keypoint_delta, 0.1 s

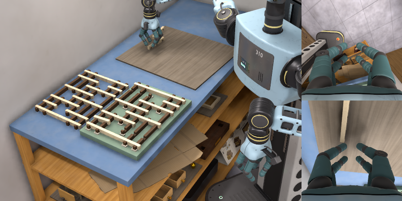R -56 1046 1868, -1 100 -1, 88 0 -48, 21, tips 18 -18 131, 19 18 131, -19 18 131, -19 -18 131. L 251 966 915, -1 100 0, -88 -1 -47, 20, tips 19 18 131, 19 -18 131, -19 -18 131, -19 18 131. Base. Camera 1911, -3 60 80, 100 6 0

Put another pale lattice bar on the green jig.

R518506551499501511500501495t500499500i500501500m500500500r500500500 L500500500t500499500i500500500m500501500r500500500 B500500500
